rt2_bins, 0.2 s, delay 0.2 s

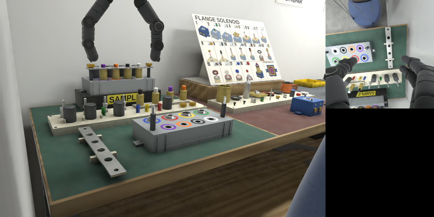R 551 181 239, -1 0 -100, 18 98 0, 118, tips 0 -73 177, 15 67 178, -15 67 178. Base. Camera 55 386 268, 81 -51 -28, -52 -85 4

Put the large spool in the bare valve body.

0 166 113 113 128 128 114 108 128 132 128 128 122 128 128 122 128 128 128 128
